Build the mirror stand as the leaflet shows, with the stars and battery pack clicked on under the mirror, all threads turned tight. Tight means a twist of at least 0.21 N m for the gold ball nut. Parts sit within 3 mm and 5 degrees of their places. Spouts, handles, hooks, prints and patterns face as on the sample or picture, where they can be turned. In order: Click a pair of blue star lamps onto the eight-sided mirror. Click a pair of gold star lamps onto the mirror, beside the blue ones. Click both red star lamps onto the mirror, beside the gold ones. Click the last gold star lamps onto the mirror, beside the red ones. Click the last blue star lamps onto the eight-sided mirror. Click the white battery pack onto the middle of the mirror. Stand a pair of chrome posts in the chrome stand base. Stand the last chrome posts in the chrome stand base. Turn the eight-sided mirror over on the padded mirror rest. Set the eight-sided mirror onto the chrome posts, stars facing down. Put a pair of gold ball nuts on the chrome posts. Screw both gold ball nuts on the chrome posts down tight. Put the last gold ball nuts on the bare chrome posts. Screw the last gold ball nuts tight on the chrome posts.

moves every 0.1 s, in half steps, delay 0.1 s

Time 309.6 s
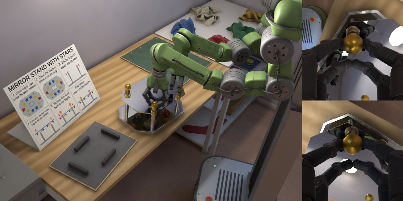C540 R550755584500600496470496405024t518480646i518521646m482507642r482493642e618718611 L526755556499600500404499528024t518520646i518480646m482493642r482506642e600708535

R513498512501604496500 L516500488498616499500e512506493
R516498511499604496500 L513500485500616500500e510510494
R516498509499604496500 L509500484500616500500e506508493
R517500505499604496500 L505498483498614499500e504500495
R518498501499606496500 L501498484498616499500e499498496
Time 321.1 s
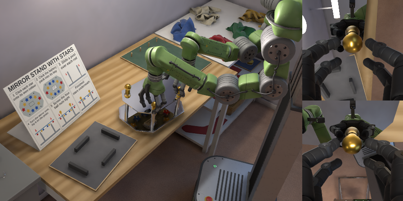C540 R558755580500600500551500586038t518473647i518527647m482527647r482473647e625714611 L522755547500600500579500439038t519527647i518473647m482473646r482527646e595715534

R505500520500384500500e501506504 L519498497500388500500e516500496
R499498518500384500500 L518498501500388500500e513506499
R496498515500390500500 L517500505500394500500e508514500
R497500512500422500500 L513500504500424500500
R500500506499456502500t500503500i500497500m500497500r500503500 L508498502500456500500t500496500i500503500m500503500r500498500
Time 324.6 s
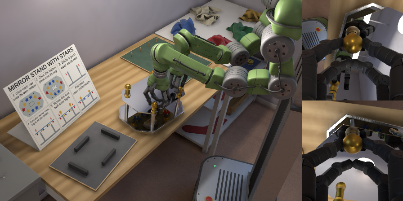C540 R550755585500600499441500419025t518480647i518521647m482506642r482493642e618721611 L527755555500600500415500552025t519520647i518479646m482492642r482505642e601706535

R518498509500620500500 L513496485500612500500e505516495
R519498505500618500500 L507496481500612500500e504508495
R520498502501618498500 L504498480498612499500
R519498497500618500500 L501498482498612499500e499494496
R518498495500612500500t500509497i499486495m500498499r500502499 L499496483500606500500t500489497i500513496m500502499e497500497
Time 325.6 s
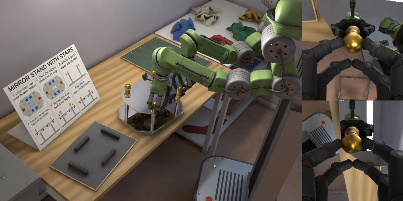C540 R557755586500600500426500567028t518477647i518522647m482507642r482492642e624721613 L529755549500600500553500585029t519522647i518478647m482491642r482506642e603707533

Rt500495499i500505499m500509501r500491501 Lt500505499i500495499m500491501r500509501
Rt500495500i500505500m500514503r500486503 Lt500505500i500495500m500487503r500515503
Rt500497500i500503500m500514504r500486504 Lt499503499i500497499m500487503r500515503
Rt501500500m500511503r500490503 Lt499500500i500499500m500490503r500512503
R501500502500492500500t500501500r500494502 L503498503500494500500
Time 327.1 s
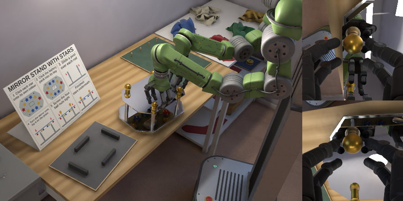C540 R550755585501600500438500421038t518473647i518527647m482527647r482473647e620713612 L528755555501600500420501560038t518527647i518473646m482473646r482526646e599714536

R499498483499384502500 L486496504500396500500e482500505
R503498482500384500500e497492495 L487498501500396500500e484500504
R507498483500384500500 L486498498499394502500e485500502
R511500484500384500500e501494498 L487498494499394502500e485500502
R514498487499382502500e501500498 L488498490500394500500e485502500
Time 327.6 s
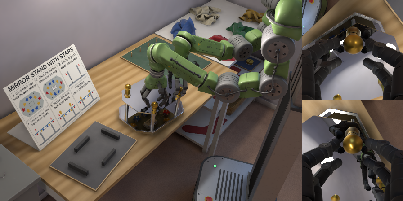C540 R550755580501600500550500413037t518473647i518527647m482527647r482473647e619710610 L523755555500600500409500458038t518527647i518473646m482473646r482526646e594714536

R515498490499382502500e504506499 L491500489500394500500e488502499
R519498493499384502500 L493498488498394499500e492500498
R520500495500384500500e510494503 L496498486498394499500e495500496
R521500500500384500500e504500501 L500498485499394502500e497502495
R521500506500382500500e506508502 L502500484499394502500e502502494
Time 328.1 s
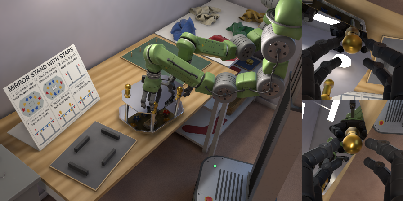C540 R554755578500600500600500492037t518473647i518527647m482527647r482473647e622710610 L521755552501600500475500403038t518527647i518473646m482473646r482526646e592714536

R518498509499382502500e507508504 L504498485500394500500e504498495
R518498511499384502500e507508504 L508498486500394500500e504500495
R515498515500384500500e507508504 L512498489500394500500e508502494
R512500516500382500500e503506503 L513498489500394500500e512500495
R508500517500382500500e503506503 L515498492498394499500e514496496
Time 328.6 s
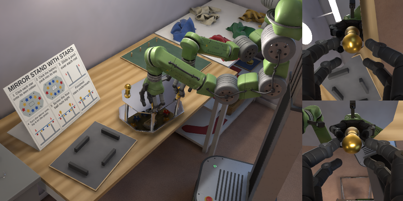C540 R558755580500600500554500584037t518473647i518527647m482527647r482473647e625713612 L522755548501600500566500425038t518527647i518473646m482473646r482526646e594715534

R503500519500384500500e501506502 L518498495498394499500e516498496
R500500521500384500500e499506504 L519500497500394500500e515502498
R497498518500388500500e499506504 L517498499499400502500e513504498
R497498512500420500500 L512498501499426502500e508504500
R498498506500454500500t500503500i500497500m500497500r500503500 L508498502500456500500t500497500i500502500m500502500r500498500
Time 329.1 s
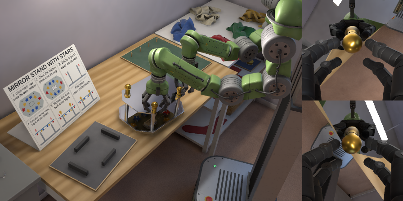C540 R558755585500600500452500588037t518473647i518527647m482527647r482473647e626715613 L526755546500600500599500512038t518527647i518473646m482473646r482526646e598715533

R501500502500480500500t500505500i500492500m500495500r500505500 L506500502500480500500t500495500i500508500m500508500r500496500
Rt500505500i500495500m500495500r500505500 Lt500495500i500510500m500506500r500496500
R502498501500498500500t500505500i500495500m500495500r500505500 L502498501t500495500i500505500r500496500
Rt500500499i500498500m500495500r500505500 Lt500495500i500499500m500504500r500496500
Rt500503499i500497499m500497499r500502499e513450506 Lt500499499r500496500
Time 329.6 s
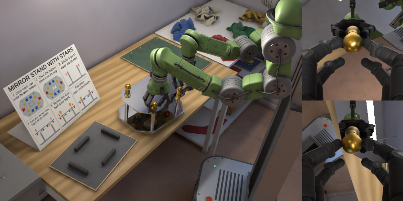C540 R558755585500600500434500575028t518477647i518522647m482522647r482478647e626714613 L526755547500600500595500532028t518522647i518478647m482479646r482523646e599716533

Rt500507497i500490497m500492497r500507497e513452506 Lt500500499r500496500
Rt500512496i500485494m500487495r500513495 Lt500494498i500509498m500504499r500495499
Rt500513496i500483494m500486495r500514495 Lt500489497i500515495m500510496r500490496
R502498499499508502500t500513496i500483494 L502498501500506500500t500486495i500519493m500514494r500486494
R506498493499548502500e504490501 L496498499500544500500r500489495e498500499
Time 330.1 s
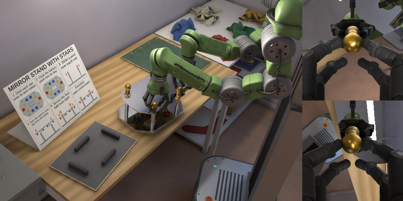C540 R558755585501600500434500575025t518479646i518520646m482507642r482493642e626714613 L527755547500600500595500532026t518520647i518479646m482487644r482513644e599716533

R508498488500592500500m500498499 L488498499500584500500t500487496i500519494
R507498483500614500500 L485498502500604500500m500503499r500497500
R503498482500618500500 L486496504500606500500
R499498483500620500500 L487498509500608500500
R494498484500620500500 L488498511500608500500
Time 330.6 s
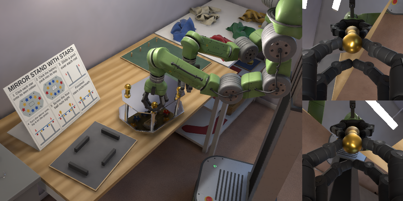C540 R559755582501600500505500600025t518479646i518521646m482507642r482493642e626715612 L523755547500600500593499463025t518519647i518478647m482494642r482507642e596713534

R491498487499618502500 L492498514500606500500
R489498488499618502500 L494498515502606499500
R486498492500618500500 L498498516501608498500
R485498496500618500500 L501498519500608500500
R484496499500618500500 L505498518502608501500
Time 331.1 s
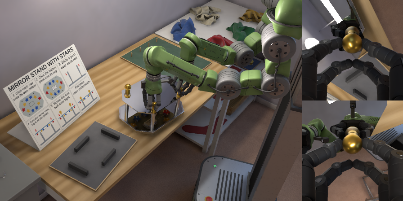C540 R555756578500600499595500531025t518480646i518521646m482507642r482493642e620720609 L520755551501600500510499400025t518519647i518479647m482493642r482507642e594707535

R484498504500618500500 L508498517502606501500
R485498508500618500500 L512498516500606500500
R487498511500618500500 L515498515500606500500
R490498514500618500500 L518498511500608500500
R491496516500618500500 L518498509500608500500e510496501
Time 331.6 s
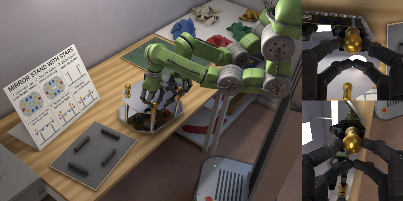C540 R551756578500600499578500438025t518480646i518521646m482507642r482493642e617721608 L522756554501600500429500430025t518520647i518479647m482493642r482507642e596704536

R495498519500618500500 L519498505500608500500e511504499
R498498520500616500500 L520498502500606500500e511508497
R503498519501618498500 L521498498500606500500e511510497
R507498519501618498500 L520498495501606498500
R512498518500618500500 L517498492501608498500e509506496
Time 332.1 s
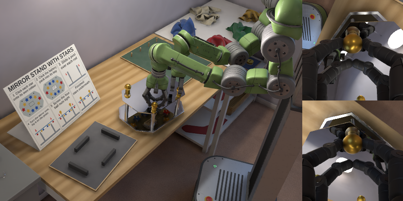C540 R550756583500600499481499402025t518480646i518521646m482507642r482493642e616721610 L526756556500600500402500522025t518520647i518479647m482493642r482507642e600705536

R515498515500618500500 L516498488500608500500e510510494
R518498511500618500500 L515498485500606500500
R518498509501618498500e509502505 L511498484500606500500e507502496
R519498505501616498500i499482493 L507498483500608500500
R520498502500618500500 L505498483500608500500e501508496
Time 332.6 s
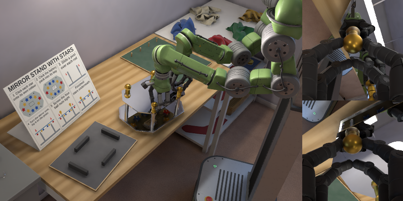C540 R553756587500600499404500471025t518480646i518521646m482507642r482493642e620721612 L529756553501600500464500593025t518520647i518479647m482493642r482507642e603706534

R519498497500618500500 L501498484500606500500e499504498
R518498495500612500500t500509497i499486495r500501499 L498498485500602500500t500489496i500513495m500502499r500498499e497496497
R512498495500576500500t500503499i500496499m500499500r500501500 L499498489500570500500t500496499i500505499m500501500r500499500e499494498
R507496498500536500500t500499500i500501500m500501500r500499500 L499498496500532500500t500501500i500499500m500499500r500501500
R504498499500512500500i500502500m500502500r500499500 L501498498500510500500t500502500i500499500m500499500r500502500
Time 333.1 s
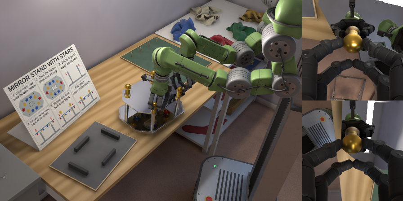C540 R557756586500600500422500562025t518479647i518520646m482507642r482493642e624721613 L529756549501600500550499587026t518520647i518479647m482493642r482507642e603706533

R502498501t500499500i500502500m500502500r500498500 Lt500502500i500498500m500498500r500502500
Rt500498500i500502500m500503500r500497500 Lt500502500i500498500m500497500r500503500
Rt500495500i500505500m500509502r500491502 Lt500505499i500495499m500491501r500509501
Rt500494499i500504500m500514503r500486503 Lt500505500m500486503r500514503
Rt500497500m500514504r500486504 Lt500503499m500486503r500514503
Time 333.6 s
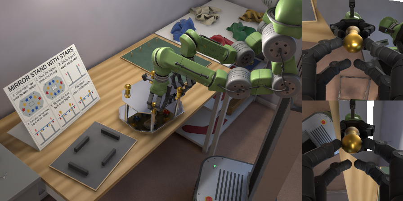C540 R557755586500600500425500566033t518475647i518524647m482511642r482489642e624721613 L529756549501600500554499584033t518525647i518476647m482489642r482511643e603706533

Rt501500500m500510503r500490503 Li500499500m500489503r500510503
R501500502500486500500m500506502r500494502 L503498503499488502500t500499500r500506502
R495500505500444500500t500501500 L506498508499450502500
R490498507500406500500m500502500r500498500 L507498512499416502500m500498501r500502500
R486498506500390500500 L506500516499402502500
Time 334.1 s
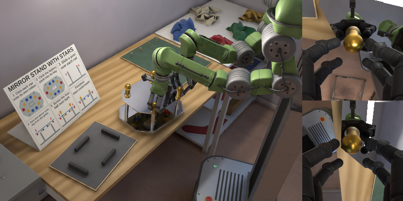C540 R556756586500600500415500552038t519473647i518527647m482525647r482475646e623720613 L529755549500600500540500592038t518527647i518473646m482475646r482525647e603707533

R484498504500386500500m500501500r500499500 L503500518499400502500
R484498498500386500500 L499498516500400500500
R485498494500386500500 L496498515500398500500
R488498492499386502500 L494498515500398500500
R489498488498386501500 L492498512502400501500
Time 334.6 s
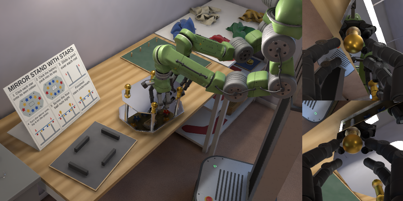C540 R552756586501600500412501452038t518473647i518527647m482526647r482474646e621715612 L529756553500600499451500587038t518527647i518473646m482473647r482526646e602712535

R494500486498388499500 L491498510501400502500
R496498484500388500500 L488500507499398502500
R498498485499386502500 L486498504500398500500
R501498484499386502500e499494498 L487498502502400501500e480504505
R507498483500386500500e499502496 L488498499502400501500e485498502
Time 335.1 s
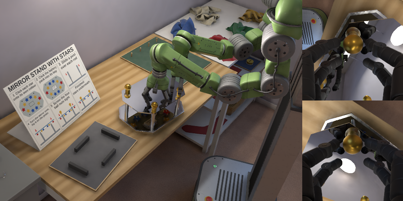C540 R550756582500600500509500400038t518473647i518527647m482526647r482474646e619710610 L525755556500600500400500502038t518527647i518473646m482473647r482526646e596716536

R511498484500386500500e497504495 L489500495500400500500e485498502
R514500487500386500500e501504498 L490498493500400500500e487498501
R515500490500388500500 L490498491499398502500e487502501
R517498492500388500500e504494499 L493498490499398502500e490502499
R520498495498386499500e504502499 L493498488500400500500e492500498
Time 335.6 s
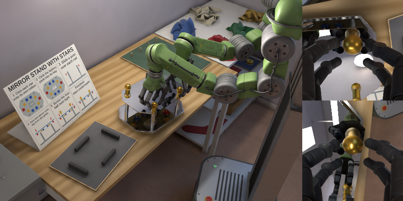C540 R552755578501600500591500458038t518473647i518527647m482526647r482474646e621710609 L521756554500600499439499421038t518527647i518473646m482473647r482526646e593716536

R521498500498386501500 L498498487502400501500e495500496
R520498504499388502500 L500498485501400502500
R519500507500386500500 L502498484499400502500
R518500511500386500500 L506498485500398500500
R515498513500386500500 L508498488500398500500
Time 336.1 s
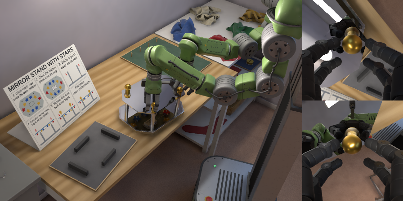C540 R556756578500600500587500549038t518473647i518527647m482526647r482474646e624709611 L521756550499600500518500402038t518527647i518473646m482473647r482526646e593717535

R510500515500388500500 L510498488500400500500
R508500517500388500500 L513498489500400500500
R505498518500386500500e506500508 L515498492500400500500
R503498518500386500500 L516500494500400500500
R499498516498396499500e499504504 L516498496499408502500
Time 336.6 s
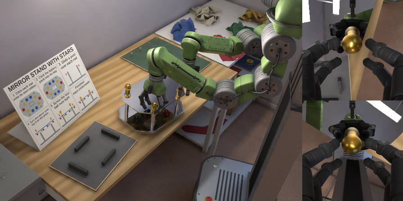C540 R559756582500600500501500600038t518473647i518527647m482526647r482474646e628705613 L523756547500600500590500456038t518527647i518473646m482473647r482526646e594721534

R499500512500428500500e497504503 L513498499499436502500
R498500506500462500500t500504500i500496500m500496500r500503500 L508498500500464500500t500495500i500504500m500504500r500497500
R499498502500484500500t500510500i500495500m500495500r500505500 L504500501500484500500t500494500i500509500m500505500r500495500
R502498501500494500500t500505500i500495500m500495500 L502500501500494500500t500494500i500505500m500505500
Ri500495500m500495500r500505500 L502498501t500494500i500505500m500506500r500496500
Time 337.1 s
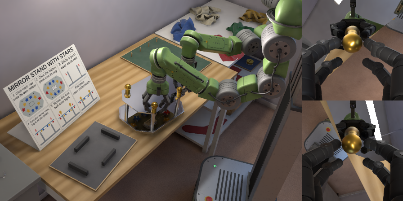C540 R558756585501600500446500584032t518476647i518524647m482524647r482476646e628705614 L525756546500600499600500507031t518523647i518476646m482476647r482524646e596721534

Rt500499499i500495500m500495500r500504500 Lt500499499i500499500m500505500r500496500
Ri500500499r500504500 Lm500504500r500496500
Rt500506498i500495498m500496498r500504498 Lt500495498i500506498m500504498r500497499
R502498499500514500500t500511497i500489496m500491496r500509496 L500498500500514500500t500490497i500513496m500509496r500492497
R505498491500558500500t500514496i500483494m500486494r500514494 L494498500500552500500t500486496i500518494m500514494r500486495
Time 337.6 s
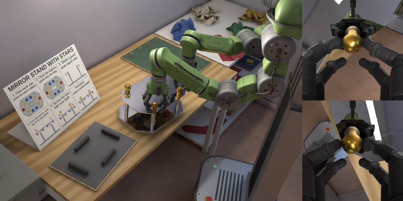C540 R558756585501600500447500585027t518478646i518521646m482517646r482483645e628706614 L525756546500600499600500506027t518521646i518478647m482483646r482518646e596721534

R506498487499600502500m500489496r500511496 L489498503500590500500t500486496i500518494m500512495r500487495
R502498484499618502500t500513496i500483494 L486496506500606500500i500518494r500492497
R499498483500620500500 L487496511500608500500m500503499
R494498484500620500500r500502500 L488498513500606500500r500498499
R492498485500620500500 L491498516500608500500
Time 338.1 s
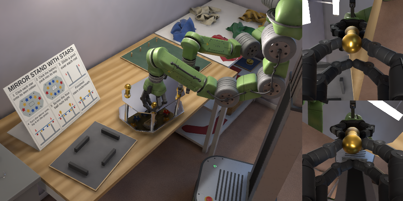C540 R559756581500600500526500597025t518479646i518520646m482507642r482493641e627710613 L522756547500600499578500437025t518519647i518478647m482494641r482507642e594718534

R489498488500620500500 L495498517500608500500
R486498492502620501500 L499498518500608500500
R485498496502618501500 L503496519500606500500
R484498499500618500500 L507498519500606500500
R484498504500620500500e481506495 L510498517500608500500
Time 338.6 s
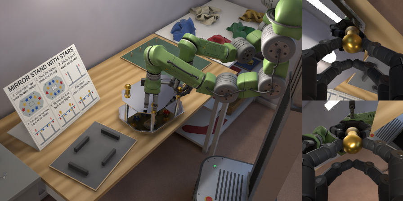C540 R555756578500600500598500520025t518480646i518521646m482507642r482493642e622715610 L520756551500600500489500401025t518519647i518478647m482494642r482507642e593713536

R485498508500620500500 L514498516498608499500
R487498511500620500500 L517498513498608499500
R489498516500620500500 L518498511500608500500
R493498517502620501500 L521498508500608500500
R495498517502618501500 L522498504498608499500
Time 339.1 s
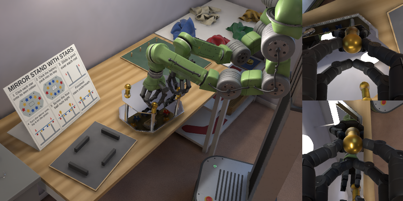C540 R550756579501600499562499421025t518480646i518521646m482507642r482493642e617718609 L523756555499600500411499455025t518519647i518479647m482494642r482507642e596709536

R501498519500618500500 L521498500498606499500
R505498520500618500500 L520498495499606498500
R507498519500620500500 L519498493499606498500
R512498518500620500500 L518498488500608500500
R515498515500620500500 L516498486500608500500e512506493
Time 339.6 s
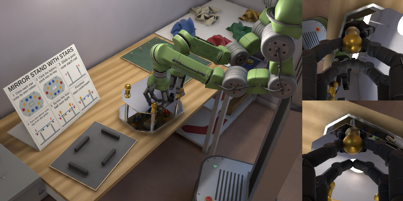C540 R550756584500600500458500409025t518480646i518521646m482507642r482493642e617721610 L527756555500600500414500551025t518519647i518479647m482494642r482507642e601705535

R516498511500620500500 L513498485498608499500e507516496
R519498507500620500500 L509498484498606499500e503510497
R520496502500620500500 L505498483498606499500
R521496498501618498500 L501498482498608499500
R519496493500606500500t501508497i499489496m500498499 L499498483500598500500t500491497i500511497m500501500r500499500e497504497
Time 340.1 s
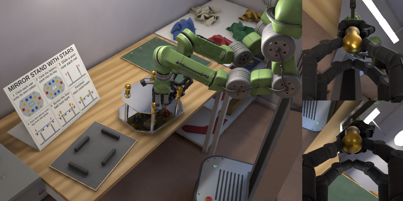C540 R554756587500600500400500497024t517480647i518520646m482507642r482493642e621722612 L530756552500600500495500600025t519519647i518479647m482494642r482507642e604706534

R510496493500568500500t500502500i500498500m500499500r500501500 L499498489500562500500t500498499i500503499
R504494495498532499500t500499500i500501500m500501500r500499500 L500498494500528500500t500501500i500499500m500499500r500501500
Rt500499500i500502500m500502500r500498500 Lt500501500i500499500m500499500r500501500
R502498499t500499499i500502500m500503500r500497500 Lt500501500i500498500m500498500r500502500
Rt500499499i500503500m500503500r500497500 L504498501t500501500i500497500m500497500r500503500
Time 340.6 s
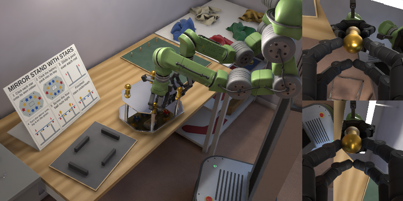C540 R556756586501600500413501549028t517477647i518522647m482508642r482492642e623721613 L529756549500600500544500590029t519522648i518478647m482493642r482508642e604706533

Rt501495499i500506500m500511502r500489502 Lt500505499i500493500m500489502r500510502
Rt501494500m500514503r500486503 Lt499506499i500495500m500485503r500513503
Rt501497500i500503500m500513503r500487503 Lt499504499i500498499m500486503r500513503
Rm500509503r500491503 Li500501500m500490503r500509503
R497498503502464501500i500499500m500506502r500495502 L503498505500468500500t500499500i500501500m500494502r500506502
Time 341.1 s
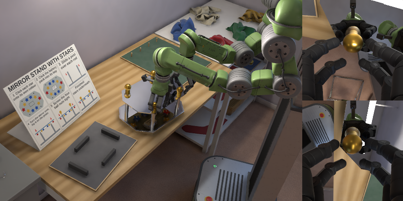C540 R556756586501600500413501549039t518472646i518528647m482521645r482479645e623721613 L529756549500600500543500590040t518528647i518472647m482480644r482520645e604706533

R490496506501418502500r500497501 L505496512500426500500m500496501
R489496503499416502500r500498500 L504496514500422500500r500502500
R493498502500446500500t500501500i500499500m500499500r500501500 L504496509500448500500t500499500i500502500m500501500r500498500
R498498501500474500500t500506500i500494500m500493500r500507500 L503498505500474500500t500493500i500507500m500507500r500492500
R502498501500490500500t500512500i500488500m500488500r500512500 L501498502500490500500t500488500i500512500m500511500r500488500
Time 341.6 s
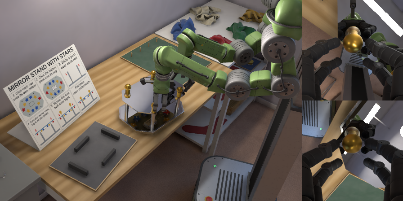C540 R554756587500600500400500501038t518473646i518527647m482526646r482474646e622719613 L530755551500600500498500600038t518527647i518473647m482474646r482526647e603708534

Rt500512500i500488500m500488500r500512500 L502498501t500488500i500512500m500511500r500488500
Rt500502499i500497499m500497499r500503499 Lt500494497i500509496m500508497r500491496
Rt500518491i500471486m500476487r500524487 Lt500478488i500533482m500528484r500472483
R500500500t500533480i500452467m500459470r500541470 Lt500463476i500550462m500543467r500458465
Rt500540473i500445455m500455461r500545461 Lt500459473i500553457m500541466r500460465
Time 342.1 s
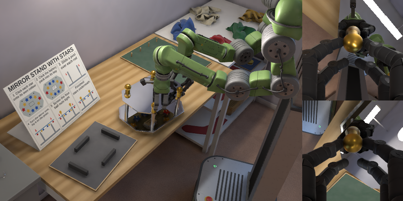C540 R554756587500600500400500496026t518479646i518521647m482512644r482488644e622718613 L530756551500600500494500600025t518521647i518480647m482491643r482507642e603709534

Ri500447458m500463469r500537469 Lt500458472i500554456m500539468r500462468
R504494499499516502500t500542473i500445457m500462469r500539468 L502494499499516502500i500554457m500538470r500463470
R508494500499540502500i500445456 L502494494499540502500
R509494498499554502500 L500494492499554502500t500459473m500538469
R509494498500558500500 L501494490499556502500
